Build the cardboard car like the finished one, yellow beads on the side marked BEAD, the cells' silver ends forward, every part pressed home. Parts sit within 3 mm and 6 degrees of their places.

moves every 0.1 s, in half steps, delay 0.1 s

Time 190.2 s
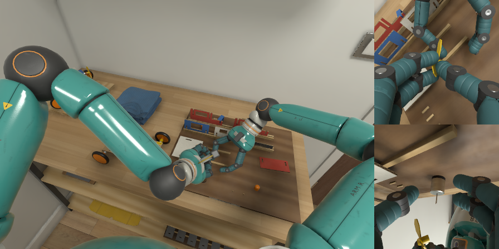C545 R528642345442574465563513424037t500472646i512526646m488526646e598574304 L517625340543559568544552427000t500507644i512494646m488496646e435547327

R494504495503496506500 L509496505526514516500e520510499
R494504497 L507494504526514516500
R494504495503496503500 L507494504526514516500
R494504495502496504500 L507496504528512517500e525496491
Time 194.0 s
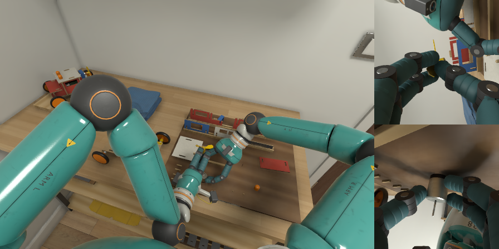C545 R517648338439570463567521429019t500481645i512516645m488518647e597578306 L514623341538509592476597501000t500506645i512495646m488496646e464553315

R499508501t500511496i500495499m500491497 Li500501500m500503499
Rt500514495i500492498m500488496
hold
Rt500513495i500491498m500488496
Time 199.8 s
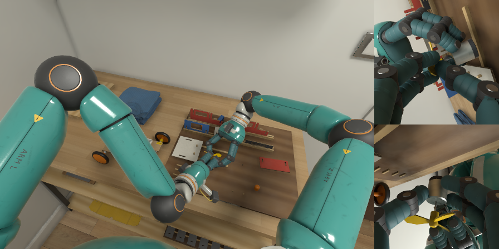C545 R523637343448560440569487428015t500483645i512513645m488517646e587576316 L520628340549540577451586486000t500507645i512495646m488496647e448549323

L501502499
hold
Lt500498499m500501499
Lt500499500m500501500
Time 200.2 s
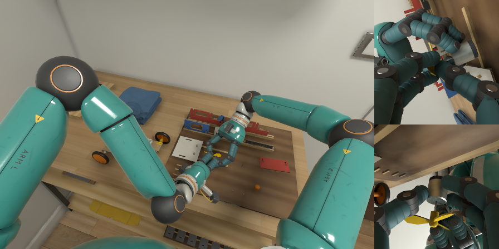C545 R523637343448560440568487428015t500483645i512513645m488517646e587576316 L520628339549540577451586486000t500506645i512495646m488496646e449550323

Lt500501500i500499500m500499500
Lt500503500i500497500m500498500
Lt500504500i500496500m500496500
Lt500505500i500495500m500495500
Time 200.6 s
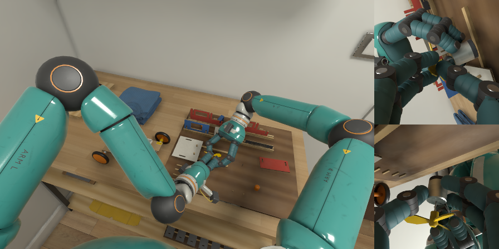C545 R523637343448560440568487428015t500483645i512513645m488517646e587576316 L520628339549540577451586486000t500508645i512494646m488495646e449550323

Lt500507500i500493501m500491500
Lt500505500m500493500
hold
Li500498500
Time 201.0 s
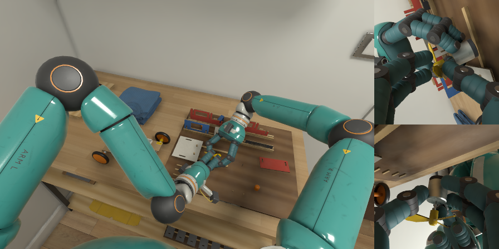C545 R523637343448560440568487428015t500483645i512513645m488517646e587576316 L520628339549540577451586486011t500515645i512487646m488487646e449550323

hold
Li500499500
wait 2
L495496493
L490492485
L484488477499498499500
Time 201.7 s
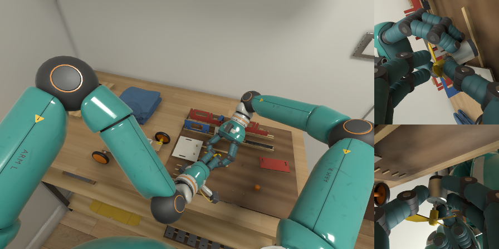C545 R523637343448560440569487428015t500483645i512513645m488517646e587576316 L520628339549540577451586486012t500516645i512486646m488486646e448549323

L482486472496496499500e489500506
L485488481488488495500e481514518
R500502500501500499500 L490492490480480492500e481514518
R497506497507500498500 L493494499477476492500e488510510
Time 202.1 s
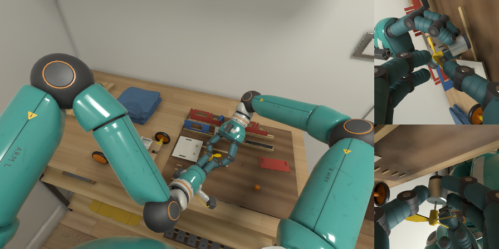C545 R523637343448561440568487428015t500483645i512513645m488517646e587576316 L516625334547542577454587480012t500516645i512486646m488486646e446549324

R493510493515498498500 L496492502477474492500t500505500i500495500m500495500
R491516489520498499500 L496494502474472490500t500512500i500488500m500488500
R491516489520500499500 L496494504473470488500
R491516492520500499500 L495494506468466487500
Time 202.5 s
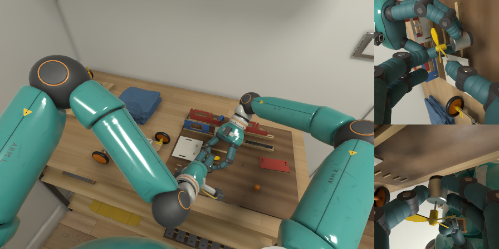C545 R521639342449567445569494428015t500483645i512513645m488517646e589575314 L515624334535554577466583457022t500521645i512481646m488481646e443551326

R490514490518500498500 L495494506466462487500
R491514489518500498500 L493496507463462487500
R491514489520498499500 L493498507463462487500i500499500
R491516492520498499500 L496498507464462486500
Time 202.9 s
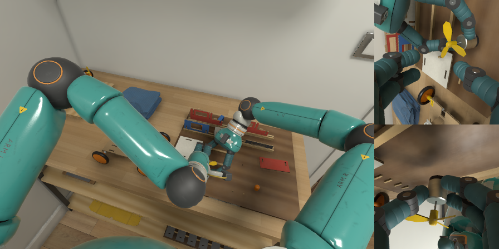C545 R519643340450574455569503428015t500483645i512513645m488517646e592574310 L513623335521570568489571430036t500527645i512474646m488474647e440553329

R491516492518500498500 L496498507464462486500
R494518492515500498500 L495502509464462486500
R495518493513500498500 L495504509464462486500
R497516497 L496508510464462486500
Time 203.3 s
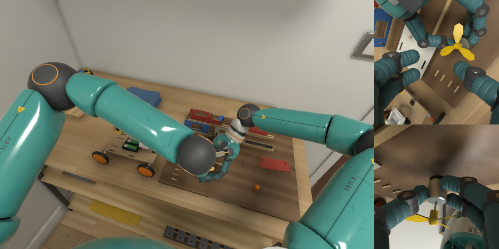C545 R518646338451580466570512429015t500483645i512513645m488517646e595573307 L512624337511585551518549414036t500527645i512474646m488474647e436558332

R499512499503500500500 L496510510464462486500
R500508500 L496514510464462489500
Rt500507498i500498500m500491498 L496516510464462489500
Rt500509497i500497499m500490497 L498522511464462486500
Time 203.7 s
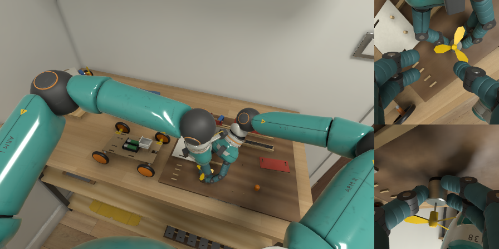C545 R517649338451581469570515430015t500483645i512513645m488517646e595573307 L511626338508595529547522414036t500527645i512474646m488474647e432564335

Rt500510497i500496499m500489497 L498524511464462486500
Rt500511496i500496498m500487496 L499526510464462486500
Rt500512495i500495498m500486495 L499526510464462486500
Rt500513495i500494498 L498526511464462486500
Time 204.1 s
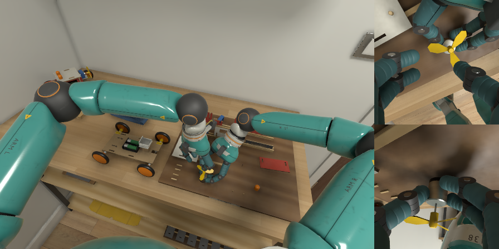C545 R517649338451581469570515430013t500484645i512511645m488517646e595573307 L510631340513599505571494430036t500527645i512474646m488474647e427573339

Ri500495498m500486495 L498526511467464489500
L500516506480478492500
hold
hold
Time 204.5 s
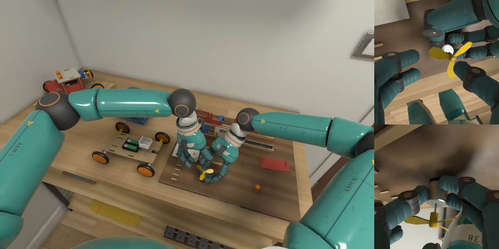C545 R517649338451581469570515430013t500484645i512511644m488517646e595573307 L510636341522597487584474452036t500527645i512474646m488474647e422582341

L499514501500500500500e500498500
L499530501
L500532500
L500526500
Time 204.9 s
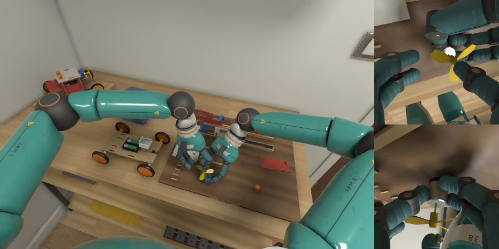C545 R517649338451581469570515430013t500484645i512511644m488517646e595573307 L510639341523596487584474453036t500527645i512474646m488474647e422582341

hold
L499516501
Lt500500501
Lt500500502
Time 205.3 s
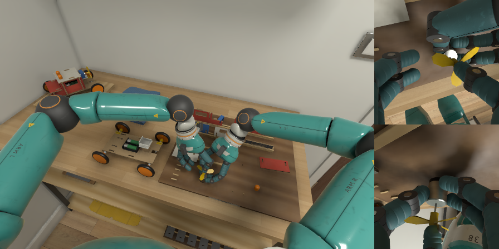C545 R517649338451582469570515430013t500484645i512511644m488517646e595573307 L510641341524596486584472453037t500528644i512474646m488474647e421584341

L497516500
L497524500
L497532500
L497532500
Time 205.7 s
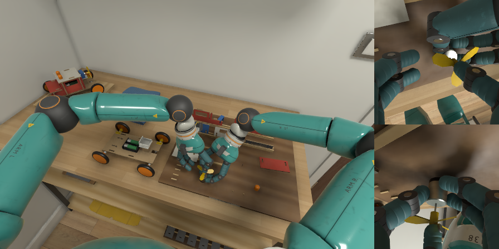C545 R517649338451582469570515430013t500484645i512511644m488517646e595573307 L510641341525596486583471453037t500528645i512474646m488474647e421584341

hold
L497530500
hold
L497532500t500499502
L497538500
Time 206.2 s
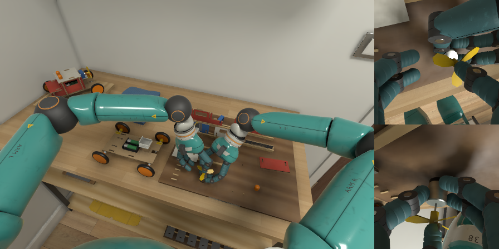C545 R517649338451582469570515430013t500484645i512511644m488517646e595573307 L510641341526596486583470453037t500528645i512474646m488474647e420585341

L497546500
hold
L494542500
L497526500
